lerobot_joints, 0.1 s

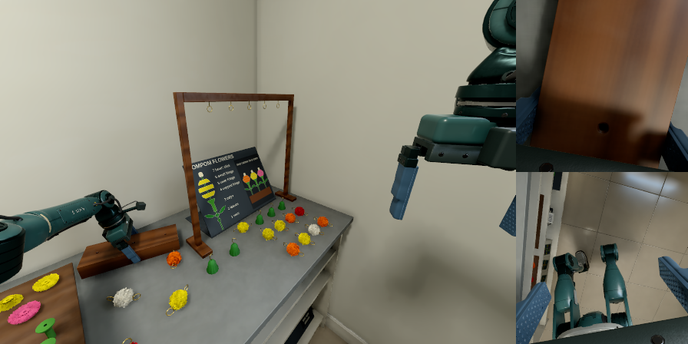R joints 144 35 -112 97 -47 97 -123, 389 -150 374, 0 0 -100, 0 -100 0, 110. L joints 82 61 -102 37 -60 70 -77, 514 586 19, 20 -21 -96, -73 -68 0, 100. Torso joints 346. Base. Head 16 21. Camera 119 27 513, 89 26 -36, 28 -96 0
{"right_j1.pos": 143.6, "right_j2.pos": 34.7, "right_j3.pos": -111.5, "right_j4.pos": 97.0, "right_j5.pos": -46.5, "right_j6.pos": 97.3, "right_j7.pos": -123.4, "right_grip.pos": 100, "left_j1.pos": 81.7, "left_j2.pos": 60.8, "left_j3.pos": -102.2, "left_j4.pos": 37.5, "left_j5.pos": -59.9, "left_j6.pos": 70.2, "left_j7.pos": -76.6, "left_grip.pos": 91, "t1.pos": 346.0, "forward.pos": 0.0, "left.pos": 0.0, "turn_left.pos": 0.0, "pan.pos": 16.4, "tilt.pos": 21.1}

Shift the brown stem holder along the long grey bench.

{"right_j1.pos": 143.7, "right_j2.pos": 34.9, "right_j3.pos": -111.5, "right_j4.pos": 97.2, "right_j5.pos": -46.5, "right_j6.pos": 97.3, "right_j7.pos": -123.4, "right_grip.pos": 100, "left_j1.pos": 82.2, "left_j2.pos": 61.3, "left_j3.pos": -102.3, "left_j4.pos": 38.3, "left_j5.pos": -60.3, "left_j6.pos": 70.3, "left_j7.pos": -76.1, "left_grip.pos": 76, "t1.pos": 346.4, "forward.pos": -0.2, "left.pos": 0.1, "turn_left.pos": 0.0, "pan.pos": 16.4, "tilt.pos": 21.1}
